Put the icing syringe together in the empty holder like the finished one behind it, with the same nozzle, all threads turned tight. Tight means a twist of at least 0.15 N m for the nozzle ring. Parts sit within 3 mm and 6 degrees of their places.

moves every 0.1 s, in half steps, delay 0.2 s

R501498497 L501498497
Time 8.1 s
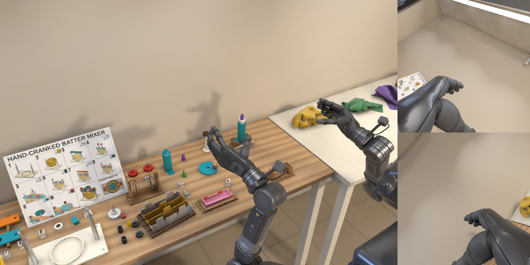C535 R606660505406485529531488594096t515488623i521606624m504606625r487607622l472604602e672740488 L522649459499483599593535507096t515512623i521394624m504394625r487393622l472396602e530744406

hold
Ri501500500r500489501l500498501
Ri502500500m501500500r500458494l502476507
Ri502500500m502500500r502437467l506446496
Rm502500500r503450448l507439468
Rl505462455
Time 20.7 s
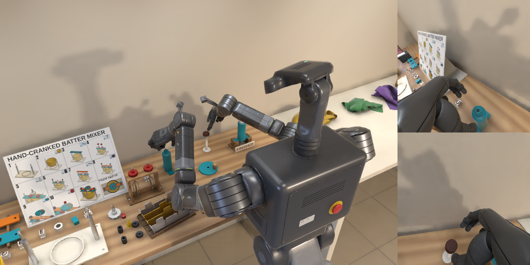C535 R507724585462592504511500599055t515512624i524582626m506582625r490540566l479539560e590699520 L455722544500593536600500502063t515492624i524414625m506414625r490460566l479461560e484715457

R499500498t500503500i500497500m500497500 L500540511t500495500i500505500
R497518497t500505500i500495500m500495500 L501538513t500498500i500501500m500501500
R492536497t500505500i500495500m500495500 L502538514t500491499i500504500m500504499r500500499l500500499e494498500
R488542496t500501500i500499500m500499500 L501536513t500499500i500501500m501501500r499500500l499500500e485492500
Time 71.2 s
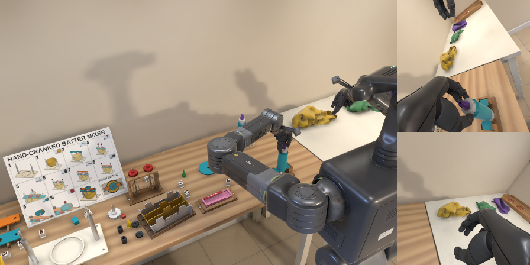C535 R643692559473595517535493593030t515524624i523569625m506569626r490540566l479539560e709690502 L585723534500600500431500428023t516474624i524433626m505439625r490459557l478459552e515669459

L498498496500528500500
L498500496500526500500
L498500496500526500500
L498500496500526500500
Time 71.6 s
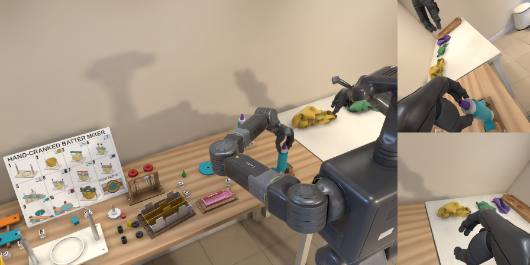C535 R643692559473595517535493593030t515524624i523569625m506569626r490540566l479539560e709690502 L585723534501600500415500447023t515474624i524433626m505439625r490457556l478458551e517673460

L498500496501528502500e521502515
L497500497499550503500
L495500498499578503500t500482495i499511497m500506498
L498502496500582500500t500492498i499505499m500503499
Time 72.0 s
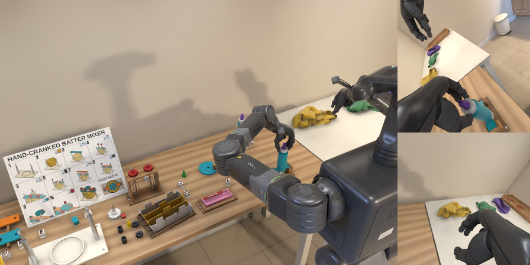C535 R643692559473595517535493593030t515524624i523569625m506569626r490540566l479539560e709690502 L585723534500600500406500466023t515474624i524433626m505439625r490457556l478458551e520674461

L500502496500566500500t500501500i500499500m500499500e574478536
L498500496501540502500
L495500498t500501500i500498500m500498500
L494500496499492503500t500502500i500498500m500498500
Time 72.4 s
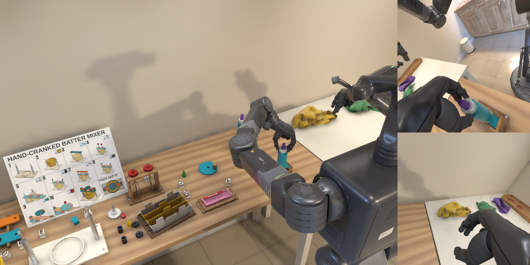C535 R643692559473595517535493593030t515524624i523569625m506569626r490540566l479539560e709690502 L585723534501600500401501516026t515476624i524432626m505438625r490457556l478458551e534673469

L497498497498474501500t500504500i500496500m500496500
L498498496500446500500t500506500i500494500m500488500r500502504l501502504
L499498498503418501500t500503500i500496500m501486500l500501503
L498496496502408499500i500499500m501493500r500502507l501502505
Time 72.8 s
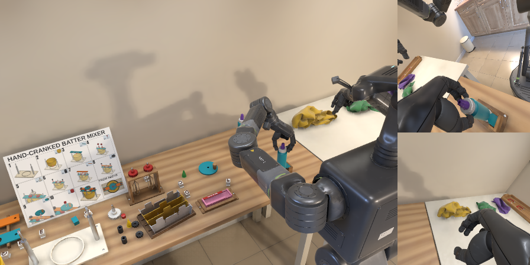C535 R642692559473595517535493593030t515524624i523569625m506569626r490540566l479539560e709690502 L584724534500600499400500506032t515478624i524428626m505435625r490457556l478458551e533672469

L500494496501414497500r500500504l500500503e442474470
L503496497502420499500r500500504l500500503
L501498497500424500500l500500502
L501498497499424498500r500500502e489486494
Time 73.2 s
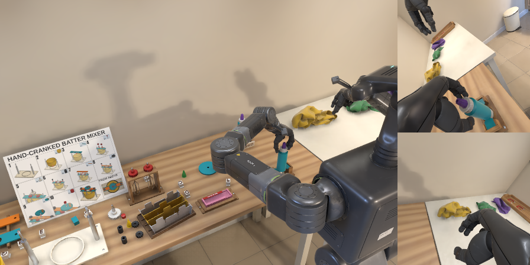C535 R642692559473595517535493593030t515524624i523569625m506569626r490540566l479539560e709690502 L584724534499600500416500447040t515481624i524426626m506425625r490459563l478460556e518671461

L501496497499424498500r500500502l500500501
L499498498502420499500l500500501
L497496499502418499500r500501501
L499498498500408500500l501501501
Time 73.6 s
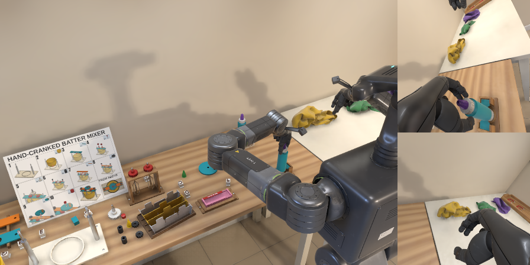C535 R643692559473595517535493593030t515524624i523569625m506569626r490540566l479539560e709690502 L585724534500600499456499410040t515481624i524426626m506425625r490459565l478460558e515666459

L499498498500400500500
L501498497500398500500e573506541
L499498498500396500500
L499496498501396502500
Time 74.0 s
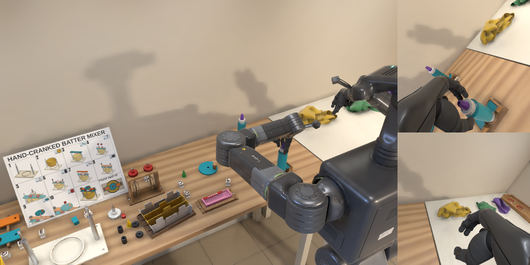C535 R643692559473595517535493593030t515524624i523569625m506569626r490540566l479539560e709690502 L584724534501600500522500402040t515481624i524426626m506425625r490460566l479461559e522667464

L498498496499398503500t500499500i500503499e596516531
L500498496498412501500t500495500i500506499m500504500
L500500496498432501500i500505500
L498498496500462500500t500496500i500504500m500504500
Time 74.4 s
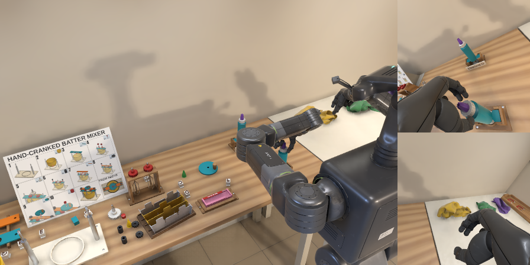C535 R643692559473595517535493593030t515524624i523569625m506569626r490540566l479539560e709690502 L584723534500600501582500442039t515480624i524428625m506425625r490460566l479461559e539669471

L498498494500484500500t500496500i500504500m500504500
Lt500496500i500505500m500504500
L498498496t500501500i500499500m500504500
L499498498500502500500m500504501
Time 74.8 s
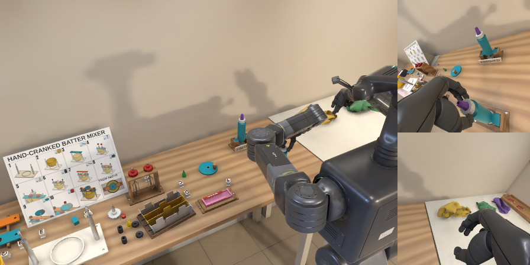C535 R643692559473595517535493593030t515524624i523569625m506569626r490540566l479539560e709690502 L585724534500600500593500464029t515476624i524432625m506431625r490460566l479461559e548671473

L499498498500514500500m500504501
L499498498500528500500m500505500e477488497
L497498499500556500500t500496499i499501500m500501499
L498498496500584500500t500488498i499505499m500503498r500499498l500500499
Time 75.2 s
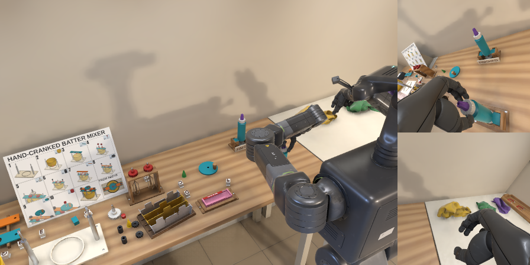C535 R643692559473595517535493593030t515524624i523569625m506569626r490540566l479539560e709690502 L585724534500600500591500458029t515478625i524431625m506436626r490460566l479461559e547671473

L498498496500600500500t500488498r500500497l501500497e412484472
L498498496500604500500t501490498i499506499m500504499
L499498498499602498500t501489497i499508498m500505498r500500497l501500497
L501498497499602498500t501487497i499509498r500500497e431490464
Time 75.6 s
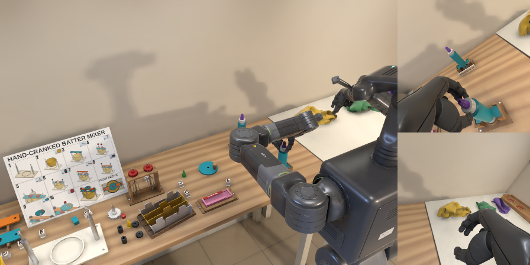C535 R642692559473595517535493593030t515524624i523569625m506569626r490540566l479539560e709690502 L584724534499600500550500413024t515473624i524431625m506437624r491460564l479461557e533668469

L500498496499598498500t500485496i499510498m500505498l500500498
L498498496499592498500t500482495i499511497m500506498r499500497l500500498e459490474
L499498498501584497500t501481494l500500498e477486486
L497498499501578497500t501480494i499513497m499507498r500499497l500499498
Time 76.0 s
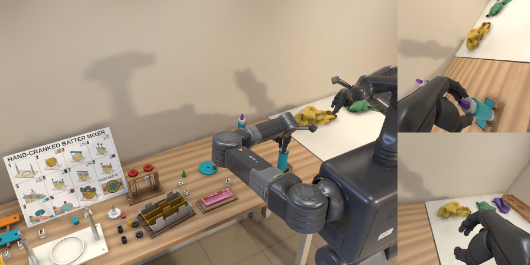C535 R642692559473595517535493593030t515524624i523569625m506569626r490540566l479539560e709690502 L585724533499600499479499402023t515473624i524432625m506439624r491460561l479461555e518666462

L499498498499576498500
L499498498500562500500
L499498498502544499500r499499499l500499499
L498498496500530500500
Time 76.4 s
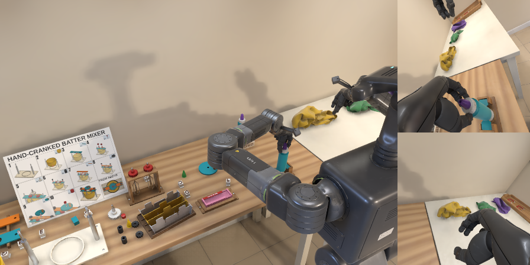C535 R643692559473595517535493593030t515524624i523569625m506569626r490540566l479539560e709690502 L585724534500600500430500428022t515473624i524432625m506440624r491459558l479460552e515665460

L498498496500526500500
L498498496500526500500t502480494r500499499l500499499
L498498496500526500500
L498498496501526502500
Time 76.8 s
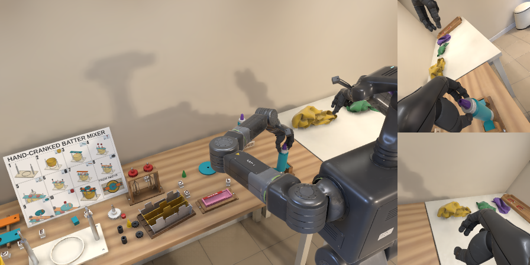C535 R643692559473595517535493593030t515524624i523569625m506569626r490540566l479539560e709690502 L585724534500600500416501446022t515473624i525432625m505440624r490459557l478459552e516669460

L499500498501526502500
L497500499498540501500
L497500497498568501500
L498500496500582500500t501489497i499508498m500503499
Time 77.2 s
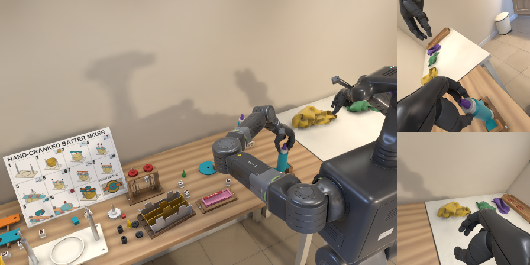C535 R643692559473595517535493593030t515524624i523569625m506569626r490540566l479539560e709690502 L585724534500600500407500464022t515472624i525432626m505440624r490458556l478458551e519672462

L498500496500574500500t500499500i500501500m500501500
L498500496501548502500t500501500i500499500m500499500
L498500494501522502500t500501500i500498500m500498500
L496500495501498502500t500501500i500498500m500497500
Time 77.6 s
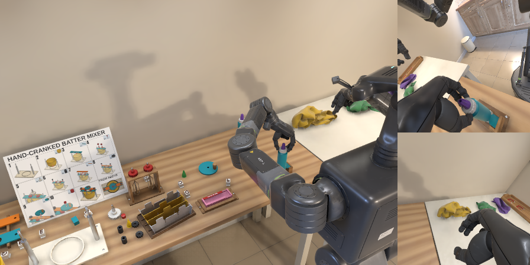C535 R643692559473595517535493593030t515524624i523569625m506569626r490540566l479539560e709690502 L585723534501600500401501514024t515474624i525432626m505439625r490458556l478458551e533674468

L497500497501480502500t500502500i500498500m500497500
L497500497500456500500t500507500i500493500m500488501r500501502l500501501e449502478
L498498496500426500500t500506500i499495500m501486501r500502506l501502505
L498498496500408500500t500504500m501487500r500501506l500501504
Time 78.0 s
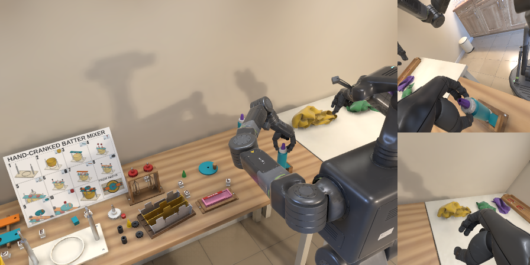C535 R642692559473595517535493593030t515524624i523569625m506569626r490540566l479539560e709690502 L585724534500600500400500510029t515476624i525429626m505436624r490458556l478458551e534674469

L500496496502412499500i499501500m501497500r500500503l500501503
L501496497502416499500m500502500r500500502l500500502
L502496499501422497500r500501503
L501498497499422498500l501500502
